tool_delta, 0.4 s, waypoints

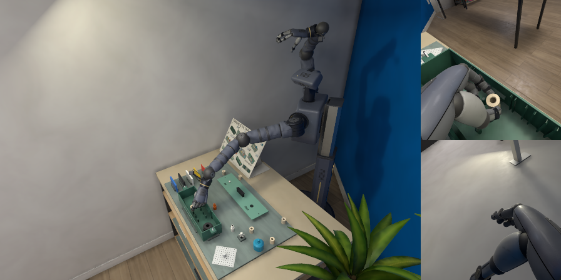R 426 393 1632, -62 73 28, -78 -60 -16, 96, tips 15 -12 123, 21 106 124, 4 106 125, -13 107 122, -28 104 102. L -217 1138 1071, -50 87 1, 4 1 100, 9, tips 15 -31 124, 15 -65 125, 6 -45 63, -10 -42 56, -22 -42 51. Base. Camera 1219, -5 53 84, 100 10 0

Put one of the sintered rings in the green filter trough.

R501501500 L498500506499499500491t501488497i502511497m500501501r500500501l501500500
